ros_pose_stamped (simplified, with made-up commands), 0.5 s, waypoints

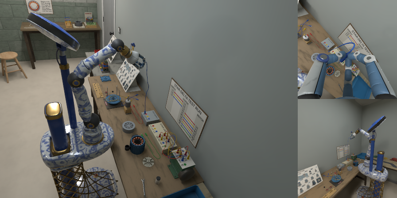R 429 63 697, 74 17 -65, 35 -92 15, 4, tips 0 -13 145, 6 6 143, -5 7 143. Base. Camera -61 -1045 1302, 37 71 -59, 92 -39 11
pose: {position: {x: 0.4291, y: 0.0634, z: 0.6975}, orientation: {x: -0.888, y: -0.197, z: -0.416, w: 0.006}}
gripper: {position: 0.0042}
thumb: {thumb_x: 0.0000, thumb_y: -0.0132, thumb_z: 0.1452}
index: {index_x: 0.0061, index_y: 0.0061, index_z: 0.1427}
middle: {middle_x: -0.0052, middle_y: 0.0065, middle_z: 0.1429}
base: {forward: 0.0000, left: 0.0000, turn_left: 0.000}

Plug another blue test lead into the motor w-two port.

pose: {position: {x: 0.4291, y: 0.0641, z: 0.6975}, orientation: {x: -0.888, y: -0.197, z: -0.416, w: 0.006}}
gripper: {position: 0.0000}
thumb: {thumb_x: 0.0000, thumb_y: 0.0022, thumb_z: 0.1368}
index: {index_x: -0.0070, index_y: -0.0041, index_z: 0.1326}
middle: {middle_x: 0.0080, middle_y: -0.0045, middle_z: 0.1327}
base: {forward: -0.0022, left: -0.0750, turn_left: 0.000}
